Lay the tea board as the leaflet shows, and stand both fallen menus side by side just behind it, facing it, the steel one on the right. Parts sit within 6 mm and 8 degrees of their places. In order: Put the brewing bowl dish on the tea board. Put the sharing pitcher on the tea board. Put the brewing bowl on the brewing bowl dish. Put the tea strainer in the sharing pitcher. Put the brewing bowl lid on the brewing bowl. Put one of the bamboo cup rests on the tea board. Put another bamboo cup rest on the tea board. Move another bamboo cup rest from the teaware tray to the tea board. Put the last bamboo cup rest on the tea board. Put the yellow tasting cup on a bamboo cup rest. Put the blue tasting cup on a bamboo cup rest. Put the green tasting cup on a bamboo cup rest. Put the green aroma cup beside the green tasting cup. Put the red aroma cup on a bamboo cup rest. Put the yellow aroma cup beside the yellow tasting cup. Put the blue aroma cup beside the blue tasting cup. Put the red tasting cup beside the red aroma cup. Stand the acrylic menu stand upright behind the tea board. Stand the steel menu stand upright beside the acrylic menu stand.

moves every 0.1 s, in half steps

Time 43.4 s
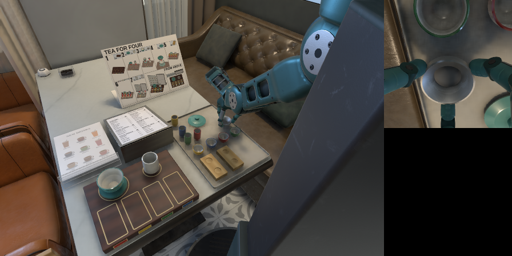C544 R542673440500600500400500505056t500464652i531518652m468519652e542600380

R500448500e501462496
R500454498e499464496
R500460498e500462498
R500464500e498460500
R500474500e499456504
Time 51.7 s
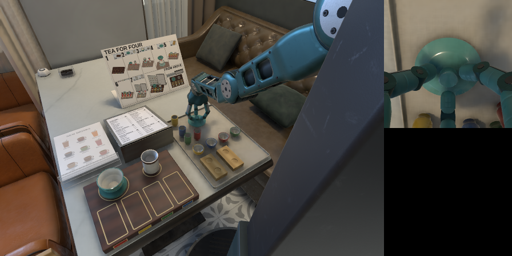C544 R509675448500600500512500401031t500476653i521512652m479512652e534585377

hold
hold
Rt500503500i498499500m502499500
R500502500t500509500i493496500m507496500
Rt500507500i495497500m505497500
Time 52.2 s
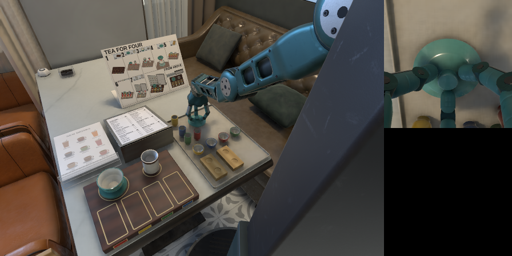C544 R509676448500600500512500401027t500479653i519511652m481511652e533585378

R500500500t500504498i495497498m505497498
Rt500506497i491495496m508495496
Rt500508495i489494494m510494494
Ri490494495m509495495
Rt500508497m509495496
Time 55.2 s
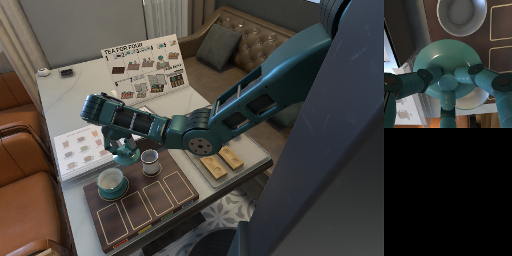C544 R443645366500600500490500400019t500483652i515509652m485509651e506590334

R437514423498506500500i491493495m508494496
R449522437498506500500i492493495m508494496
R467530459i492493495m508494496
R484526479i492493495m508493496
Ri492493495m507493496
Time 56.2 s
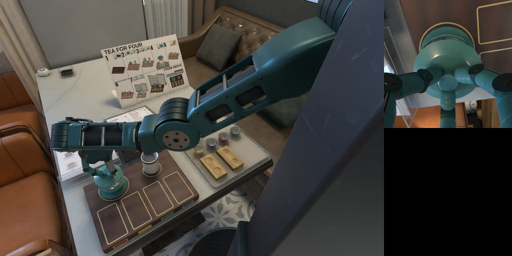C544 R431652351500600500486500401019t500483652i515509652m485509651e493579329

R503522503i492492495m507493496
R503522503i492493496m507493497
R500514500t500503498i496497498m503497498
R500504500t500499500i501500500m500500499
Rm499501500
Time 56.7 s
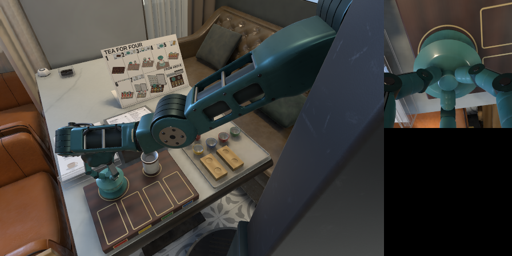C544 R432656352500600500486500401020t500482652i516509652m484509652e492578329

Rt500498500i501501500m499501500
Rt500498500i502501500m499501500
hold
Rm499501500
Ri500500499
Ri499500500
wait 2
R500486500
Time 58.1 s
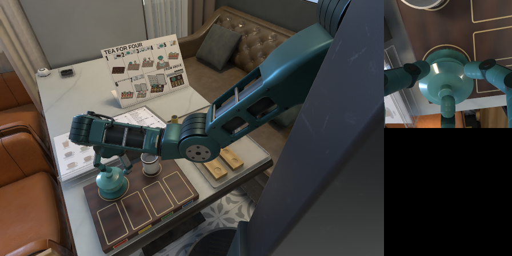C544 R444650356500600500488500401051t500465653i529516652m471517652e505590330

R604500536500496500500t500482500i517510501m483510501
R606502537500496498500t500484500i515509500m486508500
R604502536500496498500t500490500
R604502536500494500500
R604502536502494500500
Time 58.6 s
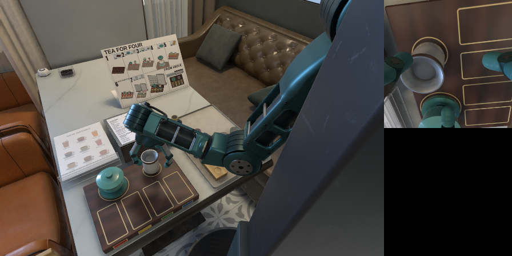C544 R472650366499600499493499400088t500447653i546526653m455526652e531604331

R604502536501496498500
R603502534500496498500
R601504534500496500500
R601506534502496500500
R601508534501496498500
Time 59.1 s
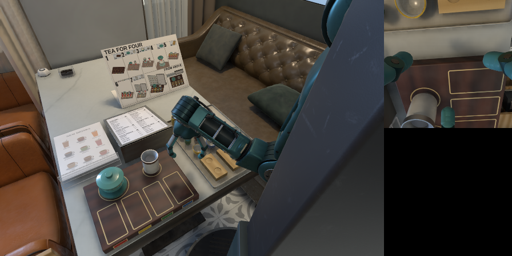C544 R500651375500600500497500400089t500447653i546526653m455526652e553608326

R604510536500496498500
R602514536500496500500
R601518534502496500500
R599522533502496500500
R597528533502496500500
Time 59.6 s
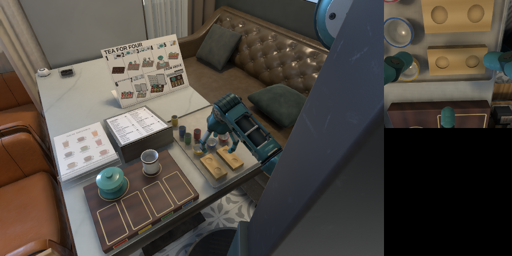C544 R528656385499600499501499400089t500447653i546527653m455526652e564608314

R593538532501496498500
R583550529501496498500
R559558520
R533556510502498500500
R514534505
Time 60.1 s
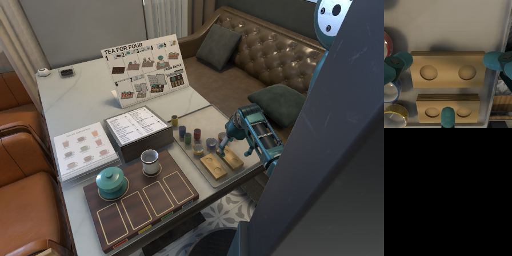C544 R544669390500600500503500400089t500447653i546527653m455526652e561607309

hold
hold
hold
hold
R500520500
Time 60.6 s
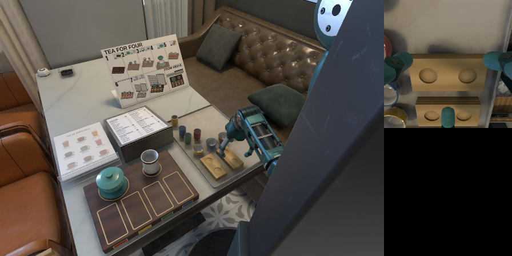C544 R544670390500600500503500400089t500447653i546527653m455526652e561607309

R500538500
R500540500
R500532500
R500518500
R500506500500500500500
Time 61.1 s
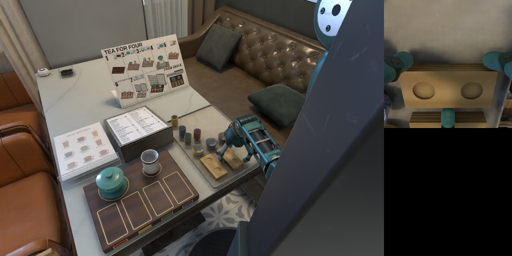C544 R544678390500600500503500400089t500447653i546527653m455526652e561607310

hold
Rt500503500i498499500m502499500
Rt500508500i493496500m507496500
Rt500512500i490494500m510494500
Rt500512500i490494500m510494500
Rt500502500i498499500m503498500
Rt500502499i495497499m508495499
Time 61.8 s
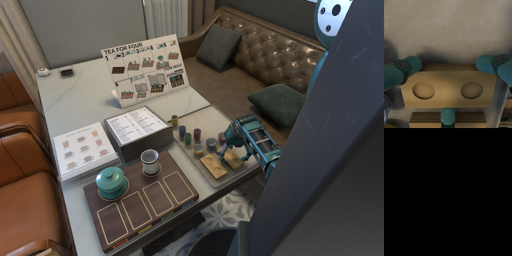C544 R544678390500600500503500400073t500457653i539522653m459524653e561607310

Rt500505498i491495498m514492497
hold
Rt500509498i488494497m516491496
Ri489495498m515492497
Ri490495498
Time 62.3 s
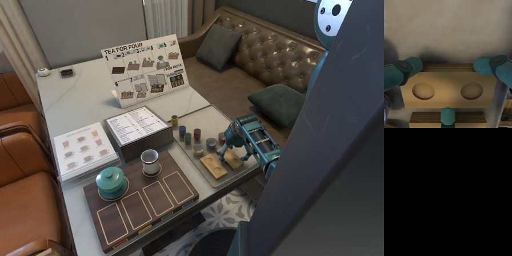C544 R544678390500600500503500400069t500459652i535520652m459524653e561607310

Ri491495498
hold
R498496499
R491482496
R481468488
R455468470
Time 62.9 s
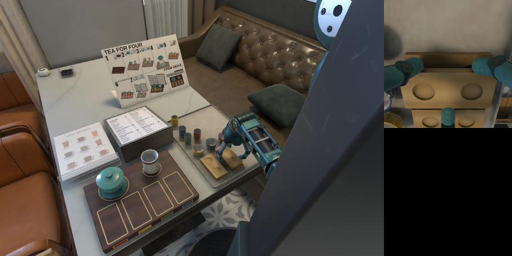C544 R541673388500600500503500400069t500460652i534520652m459524653e562607309

R432476451
R419486442
R415492441
R413498441
R412500444
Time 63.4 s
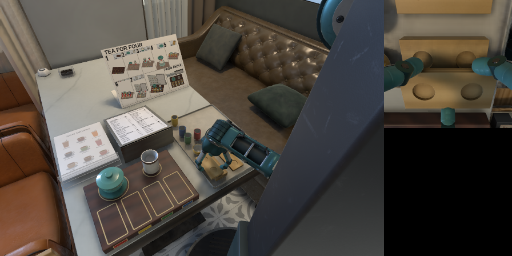C544 R519671373501600501503501400069t500460652i534520652m459524653e570607312

R413502441
R413500441
R413500441
R418500444496498501500
R433500453
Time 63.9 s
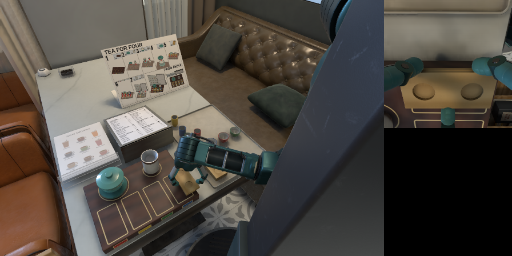C544 R496671357500600500504500400069t500460652i534520652m459524653e562608322

R450500465
R473500482
hold
hold
hold
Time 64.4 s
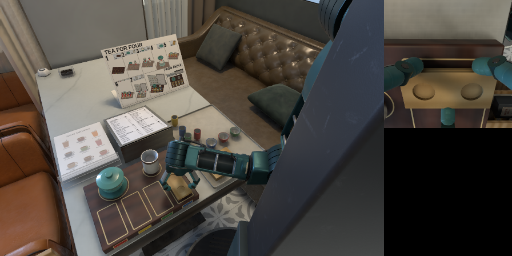C544 R491671354500600499504499400069t500460652i534520652m459524653e557609324

R502508500
R502514500
R502514500
R500512500t500506499
R500508500500502502500t500502500i496498499m511494498
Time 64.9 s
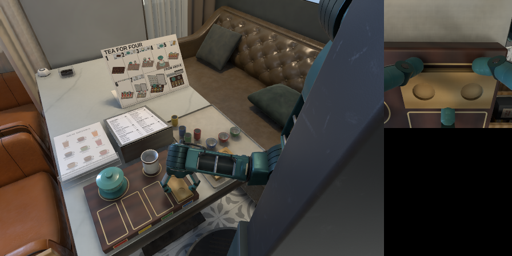C544 R492674354500600499504499400069t500460652i534520652m459524653e557609324

Rt500494501i504502501m503498500
Rt500490501i510506501m497502500
Rt500489500i511506501m496502500
Rt500491500i512507501
Rt500496500i511507501
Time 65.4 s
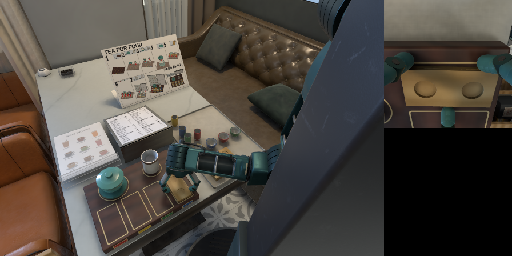C544 R491674354499600499503500400084t500447652i541523652m455526653e557609324

Rt500499500i511506500
Rt500501500i510506500
hold
Rt500501500
hold
Ri504502501
R502500500i503502501
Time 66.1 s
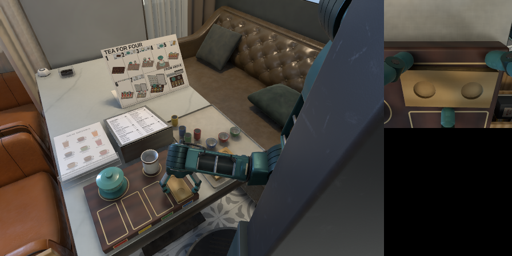C544 R491674354499600499503499400090t500448653i548528652m455526653e557609324

R502484500i502501501
R507470502t500499500i502501500m499501500
R528474520i498499500
R555484540i497498500
R570494550
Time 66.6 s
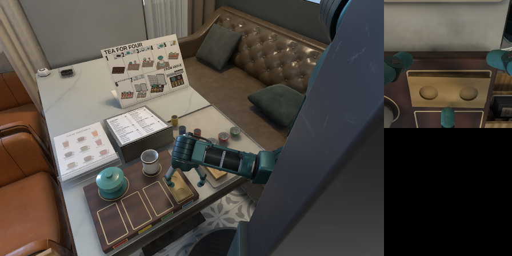C544 R498669358499600499503499400092t500447653i549528653m454526653e562608322

R575498553i497499500
R578500555501500498500
R576500555
R573500552
R568500549
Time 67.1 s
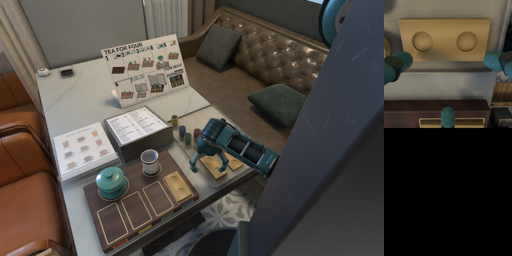C544 R518668373500600499503499400090t500447653i546527653m454527653e569607313

R553504538
R534506527
R517506512
hold
hold
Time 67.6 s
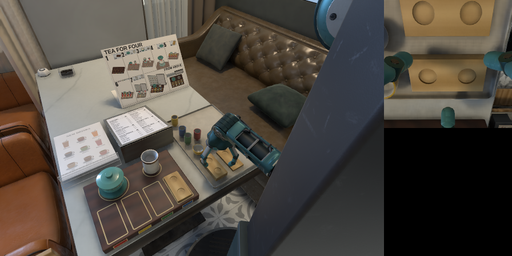C544 R527669379500600499503499400090t500447653i546527653m454527653e568607310

hold
R500520500
R500538500
R498540500
R498532500
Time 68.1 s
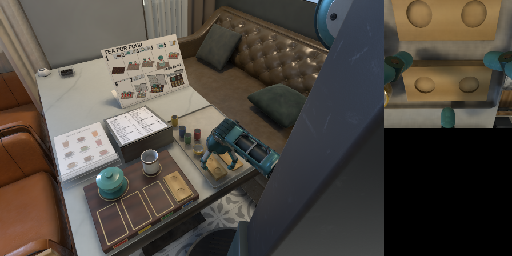C544 R527676379500600499503499400090t500447653i546527653m454527653e568607311

R498518500
R500506500
hold
Rt500503500i498499500m502499500
Rt500508500i493496500m507496500
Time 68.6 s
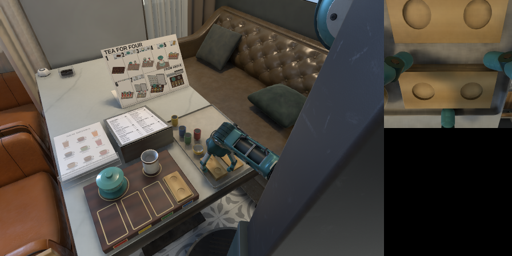C544 R526678379500600500503500400088t500448653i546526653m455526653e567607311

Rt500512500i490494500m510494500
Rt500512500i490494500m510494500
Rt500501500i498499500m502499500
Rt500502499i496498498m507496498
Rt500504498i492496497m513493497
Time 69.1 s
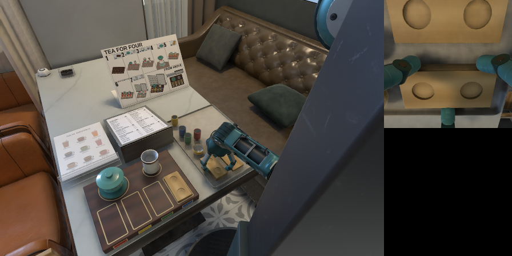C544 R526678379500600500503500400074t500456652i539522652m459524653e567607311

Rt500507498i490495497m514492497
Rt500509498i489494498m515491497
Rt500508499i490495499
Ri491496499m514492497
Ri492495498
hold
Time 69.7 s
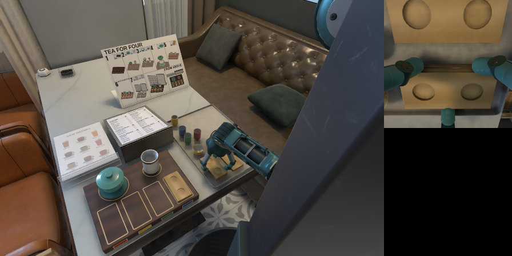C544 R527678379500600500503500400069t500460652i535520652m459524652e567607311

R498496500
R490474494
R480454486
R457448469
R433454453
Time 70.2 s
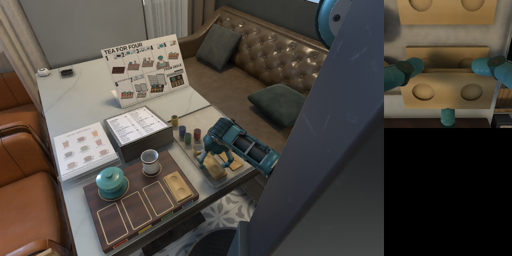C544 R522670375500600500503500400068t500460652i534520651m458524652e569607312

R418466444
R413478441
R411486440
R410492438
R410498438
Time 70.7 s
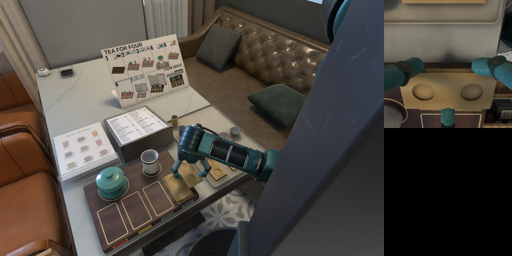C544 R498664360500600501503501400068t500460652i534520651m458524652e562608322

R410502438
R413508439
R418518444
R440528457498498500500
R465534474
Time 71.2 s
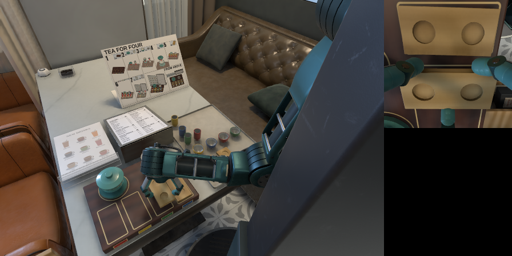C544 R477668345501600500504500400068t500460652i534520651m458524652e543607324

R485522489
hold
hold
hold
R502508500
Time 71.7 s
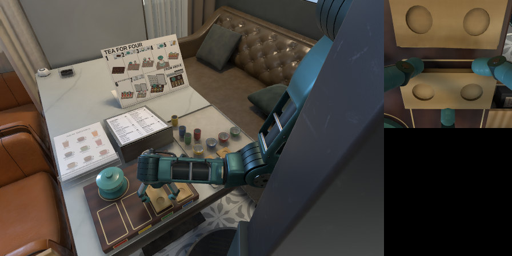C544 R475671343500600500504500400068t500460652i534520651m458524652e541607324

R502516500500502502500
R502516500
R500512500i493496499
Rt500501500i497498500m511494499
Rt500494501i505503501m503498500
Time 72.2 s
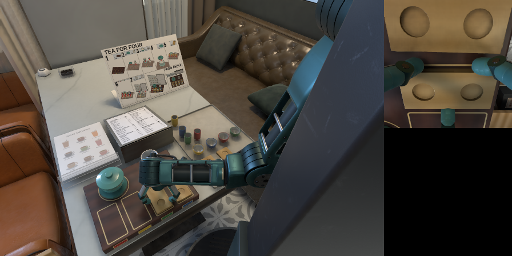C544 R475674343499600500503500400068t500460652i534520652m459524652e541607324

Rt500489500i510506501m497502500
Rt500489500i511506501
Rt500491500i511507501m496502500
Rt500496500i511506500m498501500
Rt500499500i510506500
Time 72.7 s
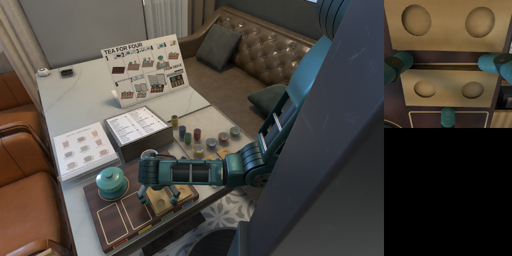C544 R474674343499600500503500400084t500447652i541523652m455526652e541607324

Rt500501500i509505500
hold
Rt500501500i505503501
Ri504502501
hold
R502500500i503502501
R502482500i502501501
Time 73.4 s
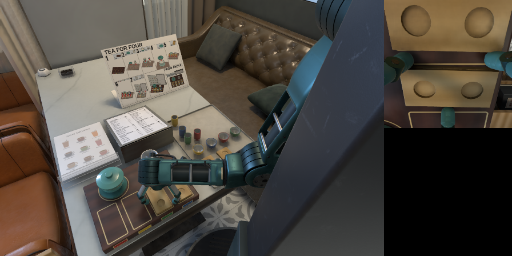C544 R475674343500600500503500400090t500448652i548528653m455526652e541607324

R507464504t500499500i503502500m499501500
R537470524i498499500
R569488546i497498499
R586498557
R589500560
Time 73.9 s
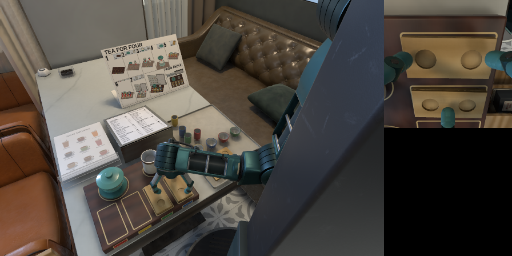C544 R487668352499600499503499400090t500447652i547527652m454526652e554608324

R587500561
R587500559
R586500557501500498500
R587500559
R587502559
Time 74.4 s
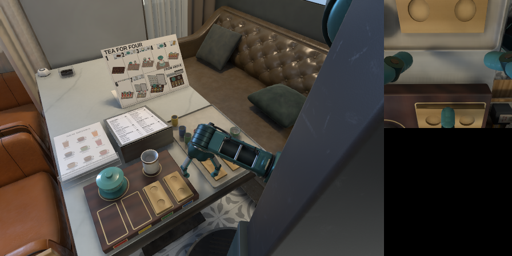C544 R511668368500600499503499400090t500447652i547527652m454526652e569607317

R587502559
R587500559
R585500559
R585504559
R580508556
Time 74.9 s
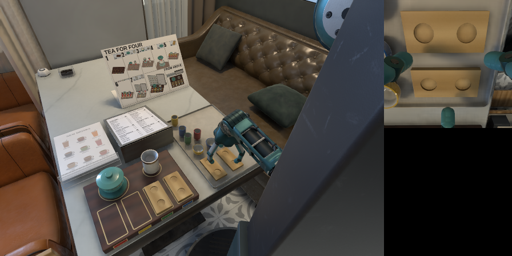C544 R535669383499600499503499400090t500447652i547527652m454526652e565607307

R563514544
R540520529
R520514514
R507506502
hold
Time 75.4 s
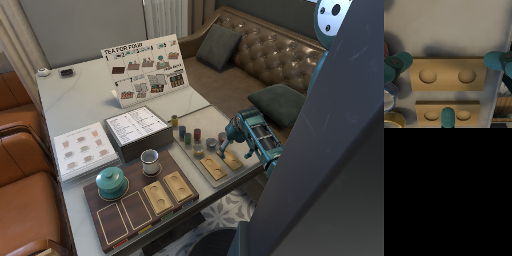C544 R545672390500600500503500400090t500447652i547527652m454526652e561607309

hold
R498520500
R498538500
R500540500
R500532502
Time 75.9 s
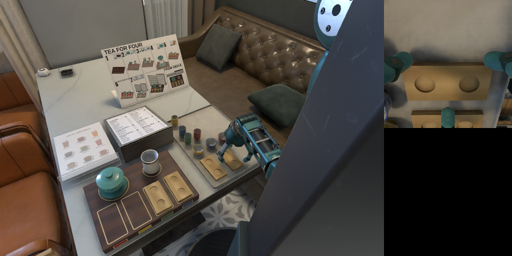C544 R545678390500600500503500400090t500447652i547527652m454526652e561607310

R500520502
R500506500
hold
Rt500503500i497498500m503498500
Rt500508500i492496500m508496500
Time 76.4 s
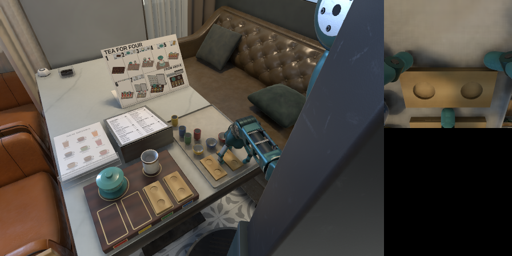C544 R545680390500600500503500400089t500448652i546527652m454526652e560607310

Rt500512500i489494500m511494500
Rt500512500i489494500m511494500
Rt500501500i499499500m502499500
Rt500502499i496498499m506496499
Rt500504499i493496499m511494499
Rt500507498i491495498m513493498
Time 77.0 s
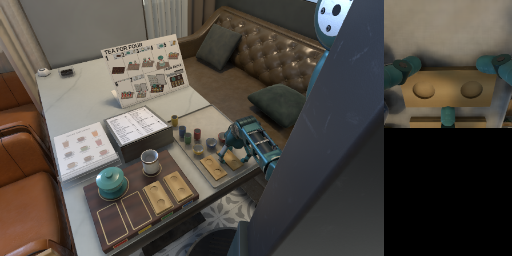C544 R544680390500600500503500400073t500457652i538522652m459524652e560607310

Rt500509499i489494499m514492498
hold
Ri491496499
Ri492497499
Ri493497499
R500500498i492498499m514491498
R495482497i492498499m514491498
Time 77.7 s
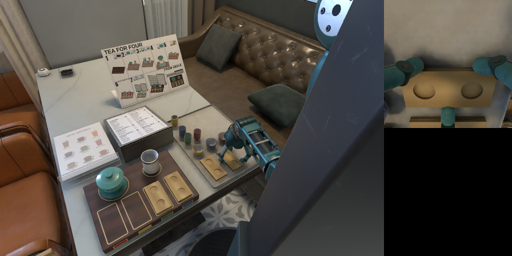C544 R544680390500600500503500400069t500460652i535520652m459524652e560607310

R485462491i492498499m514491498
R463450476i492499498m515491497
R440452459i492499498m515491497
R425464449i492499498m515490497
R418476444i492500499m515490498
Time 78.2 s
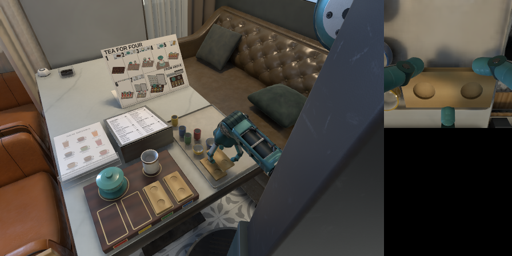C544 R530669381501600501503501400068t500460652i535520652m458524652e567607308

R414484443i492500499m515490498
R412488446i492501499m515490497
R414494443i492501499m515490497
R414496443i492501499m514490497
R414498443i492501499m514490497
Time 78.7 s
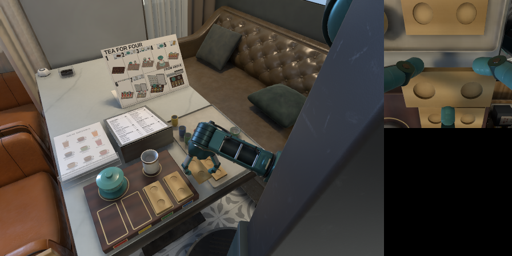C544 R509666367500600501503501400069t500460652i535520652m459524653e568608318

R411500442i492502499m514490497
R411500442t499505499i492502499m514490497
R414500443i492502499m514490497
R414500443i492502499m514490497
R414500443i492502499m514490497
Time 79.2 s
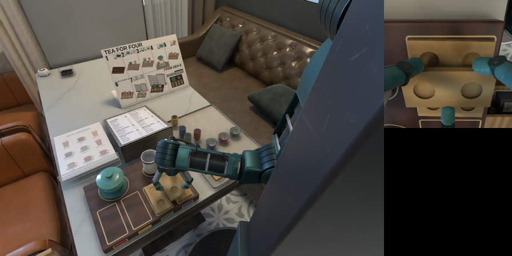C544 R483666350500600501503501400069t500460652i535520652m459524653e552608324

R414500443i492502499m514490497
R414500443i492502499m514490497
R416504445i492502499m514490497
R423508447i492502499m514489497
R440516459i492502499m514489497
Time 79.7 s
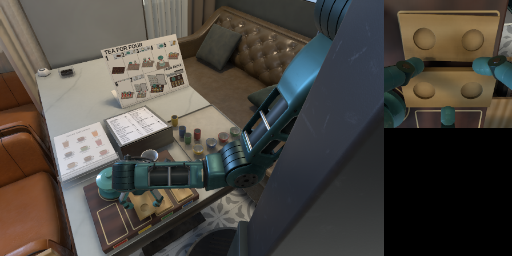C544 R461668335500600500503500400069t500460652i535520652m459524653e529604322

R463522474i492502499m514489497
R483514490i492502499m514489497
R496504499i492502499m514489497
Ri492502499m514489497
R502500500i492502499m514489497
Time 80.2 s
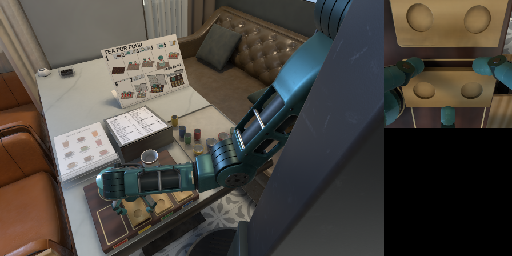C544 R458670333500600500503500400069t500460652i535520652m459524653e523601321

Ri492502499m514489497
R502508500i492502499m514489497
R502516500498500500500i492502499m514489497
R502516501i492502499m514489497
R500512502t500504499i495501499m510491498
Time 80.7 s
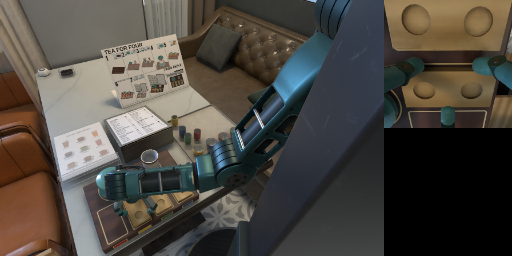C544 R458673333500600499503499400069t500460652i535520652m459524653e523601321

R500508500t500501500i498501500m504497500
Rt500499500i501500500m499500500
Rt500499500m499501500
Rt500498500i501501500m498501500
Rt500497500i502501500m498501500
Rt500491500i507504500m495503500
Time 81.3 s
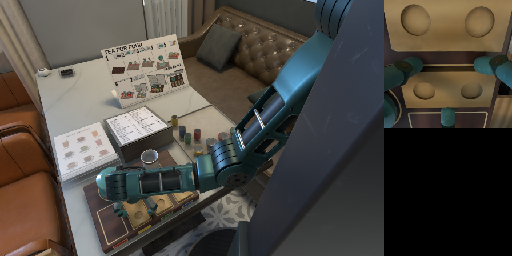C544 R458674333500600499503499400072t500459652i536521652m457525652e523601321

Rt500487500i510506500m492505500
Rt500487500i511506500m491505500
Ri509505500m492505500
Rt500499500i507504500m494504500
Rt500503501
